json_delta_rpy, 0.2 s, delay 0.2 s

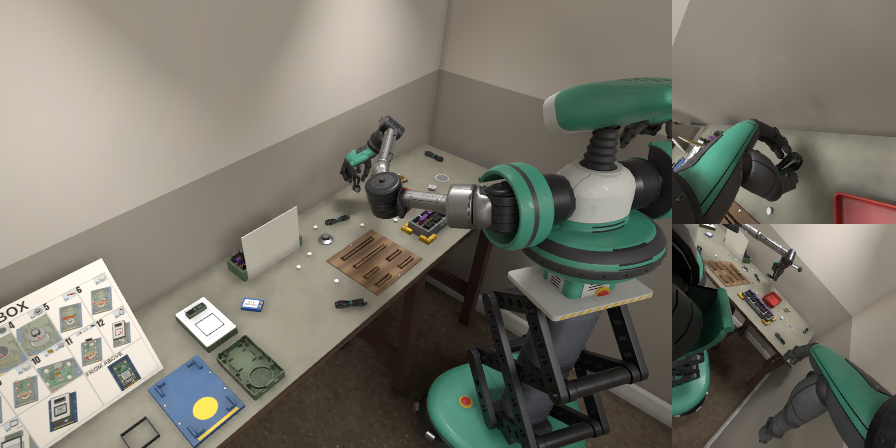R 211 -331 322, 1 0 -100, 71 71 0, 96, tips 15 -12 123, 24 106 124, 6 106 125, -10 40 66, -22 39 60. L 604 387 110, 0 0 -100, -32 -95 0, 27, tips 16 -25 124, 24 -67 125, 7 -67 125, -10 -42 56, -22 -42 51. Base. Camera -658 815 964, 76 -21 -62, -27 -96 0

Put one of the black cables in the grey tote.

{"left": {"position": {"x": 0.2, "y": -0.1, "z": 1.3}, "grip": 0.13}}
